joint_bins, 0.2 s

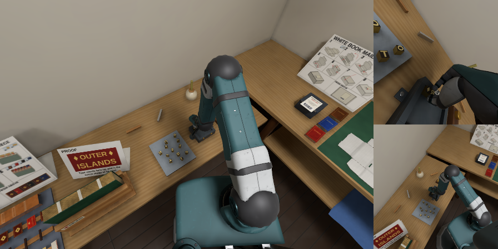R joints -11 59 117 -34 -21, 536 94 54, 9 -21 -97, 88 47 -2, 5, tips 15 33 124, 15 61 125, 7 45 65. Torso joints 785. Base. Head -2 58. Camera 9 171 923, 53 -2 -85, -3 -100 0

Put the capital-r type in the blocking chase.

128 128 128 128 128 4 127 124 128 128 132 129 128 128 128 128 128 128 128 128 128
